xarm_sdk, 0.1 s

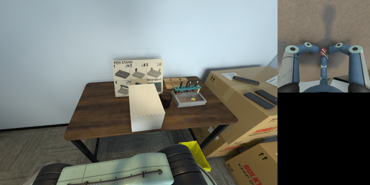R 402 403 469, 0 0 -100, 81 59 0, 28, tips 0 -22 132, 19 11 132, -19 11 132. Base. Head -58 42. Camera 32 138 1385, 40 -63 -67, -85 -53 0
arm.set_servo_cartesian([401.8, 402.9, 468.5, 179.8, 0.0, 126.2])
arm.set_gripper_position(165)
arm.move_thumb(0.0, -22.3, 132.0)
arm.move_index(18.6, 10.7, 132.0)
arm.move_middle(-18.7, 10.8, 132.0)
base.move(0.0, 0.0, 0.0)
head.move(-57.9, 42.0)

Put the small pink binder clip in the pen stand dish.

arm.set_servo_cartesian([401.2, 402.6, 464.0, 179.8, 0.0, 126.1])
arm.set_gripper_position(124)
arm.move_thumb(0.0, -19.3, 133.0)
arm.move_index(14.6, 8.7, 133.0)
arm.move_middle(-14.7, 8.8, 133.0)
base.move(0.0, -0.1, 0.0)
